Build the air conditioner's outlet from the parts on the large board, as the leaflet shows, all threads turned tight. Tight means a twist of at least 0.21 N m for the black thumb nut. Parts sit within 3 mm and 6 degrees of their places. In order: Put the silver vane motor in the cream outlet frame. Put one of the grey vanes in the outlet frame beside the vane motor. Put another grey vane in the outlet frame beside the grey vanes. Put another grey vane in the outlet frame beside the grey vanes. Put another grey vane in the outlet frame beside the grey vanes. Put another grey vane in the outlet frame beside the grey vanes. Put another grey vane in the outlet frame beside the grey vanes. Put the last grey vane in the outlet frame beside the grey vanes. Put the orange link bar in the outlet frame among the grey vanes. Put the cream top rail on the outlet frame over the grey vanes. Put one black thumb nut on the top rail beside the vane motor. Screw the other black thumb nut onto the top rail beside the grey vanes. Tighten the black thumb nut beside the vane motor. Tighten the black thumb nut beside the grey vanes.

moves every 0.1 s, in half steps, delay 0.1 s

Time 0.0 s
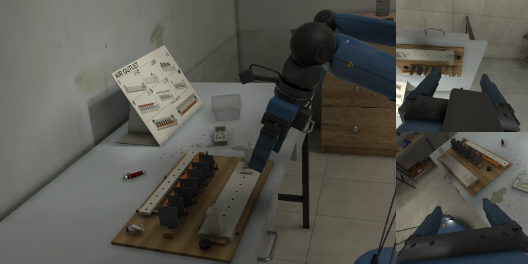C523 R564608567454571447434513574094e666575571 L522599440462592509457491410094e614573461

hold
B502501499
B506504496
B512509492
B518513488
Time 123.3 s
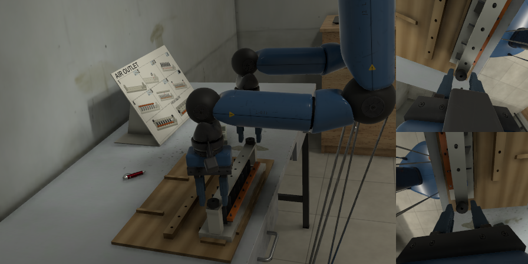C523 R524635542500600500403500525040e602577553 L495635463500600500599500487040e574577450

R534452504497500521500 L521448495502500516500
R553448507496500534500 L535444493505500528500
R568446510494500541500 L546444495507500535500
R564452509493500539500 L544450493506500532500
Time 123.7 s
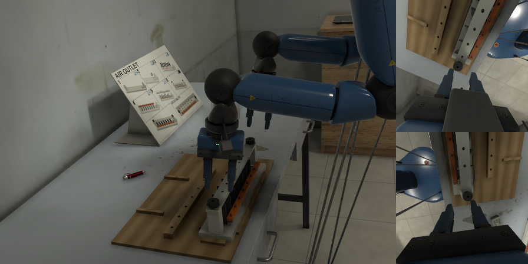C523 R532624543481598498405483526040e618576556 L500624462485599503598516487040e585575448

R545464505495500530500 L532464494504500524500
R523478502498500517500 L514480497501500514500
R504492501499500506500 L502494500
L496502501
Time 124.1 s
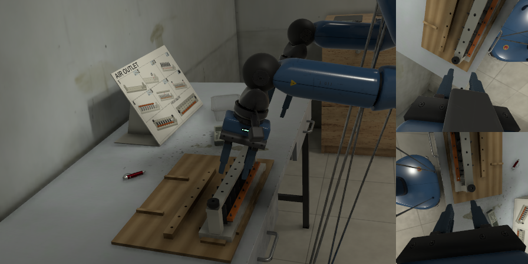C523 R541617544463593495410466526040e641568559 L507617461469595505594531488040e602568446

R498502500
hold
hold
hold
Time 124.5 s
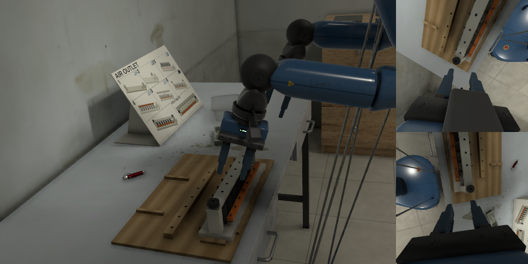C523 R540617544463593495410466526040e641567559 L506617461470595505594531488040e602568446

R504500499 L502500500
hold
R500500500 L500500500
hold
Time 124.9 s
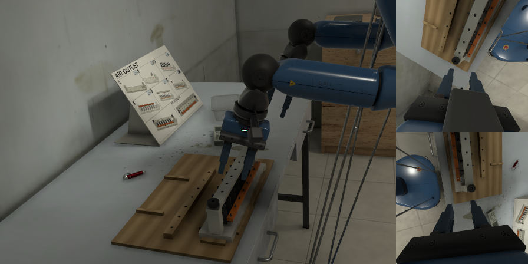C523 R541617544463593495410466526040e642567559 L506617461470595505594531488040e603568446

hold
hold
hold
hold
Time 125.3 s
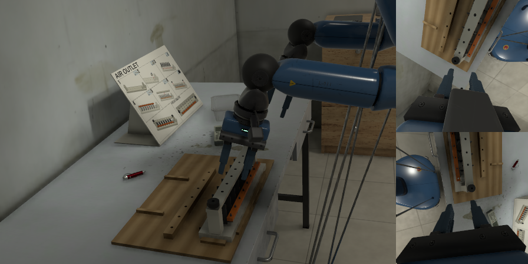C523 R541617544463593495410466526040e642567559 L507617461470595505594531488040e603568445

hold
hold
hold
hold
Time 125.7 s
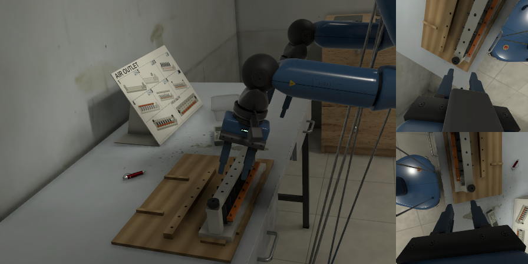C523 R541617544463593495410466526040e642567559 L506617461470595505594531488040e603568445

hold
hold
hold
hold
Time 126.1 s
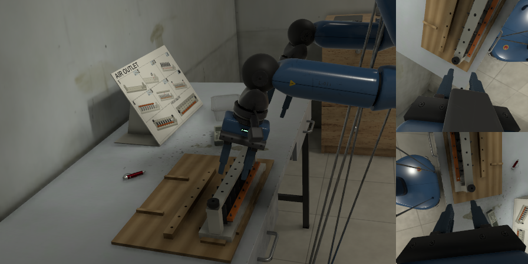C523 R541617544463593495410466526040e642567559 L506617461470595505594531488040e603568445

done
